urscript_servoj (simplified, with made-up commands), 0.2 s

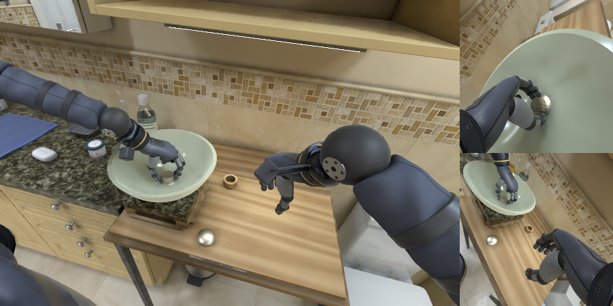R joints 115 65 -86 125 101 -70 21, 427 -177 1133, 1 0 -100, 73 68 1, 47, tips 15 15 124, 21 78 125, 4 78 125, -13 79 122, -27 80 110. L joints 134 49 -139 124 86 -31 33, 470 150 995, -1 0 -100, -75 66 1, 40, tips 15 -19 124, 24 -74 125, 6 -74 126, -10 -40 66, -21 -39 59. Torso joints 671. Camera 107 -207 1481, 72 31 -62, 44 -89 7
right: servoj([2.0072, 1.1404, -1.5034, 2.1830, 1.7664, -1.2259, 0.3660])
right: rq_move(129)
right: set_thumb([0.015, 0.015, 0.124])
right: set_index([0.021, 0.078, 0.125])
right: set_middle([0.004, 0.078, 0.125])
right: set_ring([-0.013, 0.079, 0.122])
right: set_little([-0.027, 0.080, 0.110])
left: servoj([2.3389, 0.8496, -2.4326, 2.1724, 1.5037, -0.5447, 0.5754])
left: rq_move(150)
left: set_thumb([0.015, -0.019, 0.124])
left: set_index([0.024, -0.074, 0.125])
left: set_middle([0.006, -0.074, 0.126])
left: set_ring([-0.010, -0.040, 0.066])
left: set_little([-0.021, -0.039, 0.059])
set_torso([0.671])

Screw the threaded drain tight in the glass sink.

right: set_middle([0.004, 0.077, 0.125])
right: set_little([-0.027, 0.081, 0.110])
left: servoj([2.2516, 0.8585, -2.2969, 2.2391, 1.2098, -0.7810, 1.1001])
left: rq_move(149)
left: set_thumb([0.016, -0.019, 0.124])
left: set_middle([0.006, -0.073, 0.126])
left: set_ring([-0.010, -0.041, 0.065])
